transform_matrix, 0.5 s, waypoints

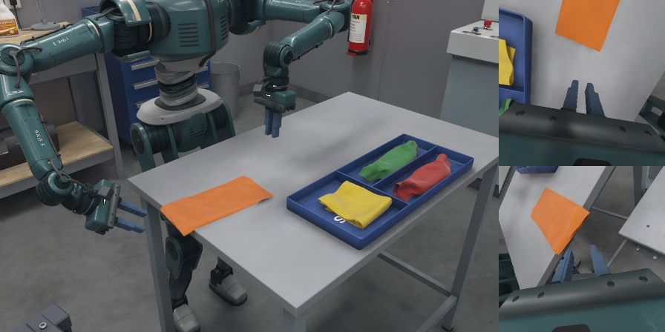R 378 -417 28, 26 73 -64, 69 -60 -40, 32. L 403 -2 132, 1 -10 -99, -100 0 -1, 15. Base. Camera 1202 -807 665, -65 58 -49, 68 74 -2
right matrix: 0.676 0.689 0.262 0.378 0.331 -0.602 0.727 -0.417 0.658 -0.404 -0.635 0.028; gripper: 0.032
left matrix: 0.003 -1.000 0.013 0.403 -0.995 -0.004 -0.104 -0.002 0.104 -0.012 -0.995 0.132; gripper: 0.015
base: 0.000 0.000 0.000

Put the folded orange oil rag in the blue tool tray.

right matrix: 0.910 0.391 0.141 0.384 0.034 -0.410 0.912 -0.397 0.414 -0.824 -0.386 0.017; gripper: 0.035
